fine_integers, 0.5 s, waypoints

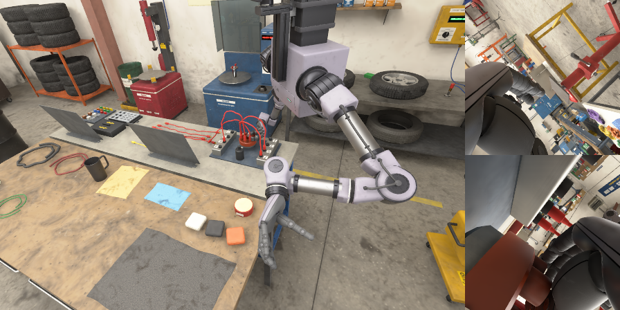R 107 -404 111, 94 34 -4, -34 94 -5, 24, tips 15 26 124, 22 65 126, 5 64 125, -12 42 57, -27 39 53. L 318 585 446, -25 95 -18, -93 -19 30, 96, tips 15 12 123, 26 -105 124, 5 -106 125, -16 -106 122, -40 -102 103. Base. Camera 503 883 1019, -16 -77 -61, -96 26 -8
10748,-40394,11099,-3114,15824,2303,2361,1450,2614,12431,2206,6505,12574,500,6445,12529,-1169,4230,5746,-2748,3913,5338,31837,58524,44555,-13949,14743,14886,9600,1504,1198,12309,2592,-10544,12443,500,-10621,12529,-1612,-10638,12166,-3973,-10204,10317,0,0,0

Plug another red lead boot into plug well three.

7335,-41557,12599,-3113,15828,2304,2339,1481,2700,12417,2217,6547,12576,500,6484,12530,-1165,4015,6554,-2740,3786,5885,31805,58512,44545,-13949,14746,14888,9600,1500,1196,12309,2592,-10542,12444,500,-10618,12530,-1612,-10638,12166,-3972,-10202,10318,27,-7,2
